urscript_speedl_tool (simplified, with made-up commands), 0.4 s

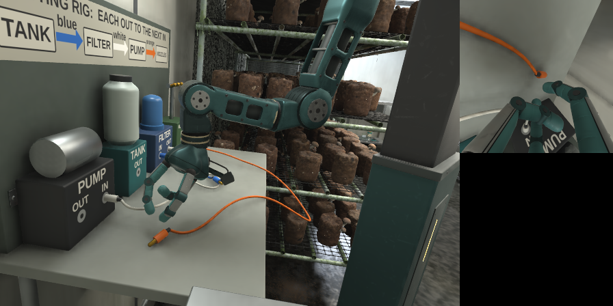R -110 288 510, -35 80 -49, -46 -60 -65, 32, tips 0 30 106, 19 11 152, -19 11 153. Base. Camera 333, 3 28 96, 100 -9 0

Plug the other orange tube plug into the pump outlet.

speedl(in_tool([0.049, -0.012, 0.051, 0.32, 0.04, -0.07]), a=5)
rq_move(199)
set_thumb([0.000, 0.000, 0.000])
set_index([0.000, 0.000, 0.000])
set_middle([0.000, 0.000, 0.000])
set_base([0.000, 0.000, 0.000])
